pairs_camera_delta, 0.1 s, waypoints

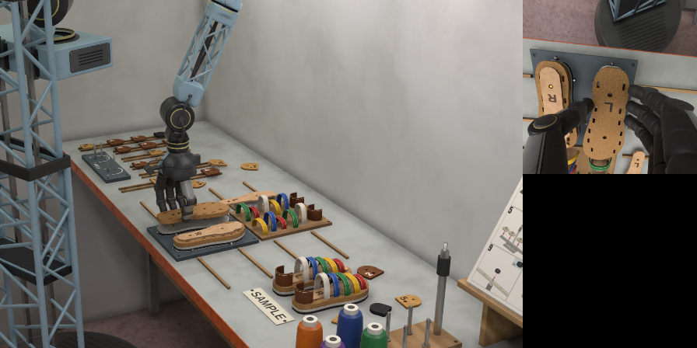R -228 98 2346, -1 93 36, -52 -32 79, 54, tips 0 -40 176, 30 38 178, 0 38 178, -30 38 178. Base. Camera 1020, 1 -93 -36

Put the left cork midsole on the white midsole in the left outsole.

position x=+0 y=+4 z=+1 grip=-15 thumb thumb_x=+0 thumb_y=+19 thumb_z=-5 index index_x=+0 index_y=-12 index_z=-2 middle middle_x=+0 middle_y=-11 middle_z=-2 ring ring_x=+0 ring_y=-12 ring_z=-2 | base forward=+0 left=+0 turn_left=+0.0
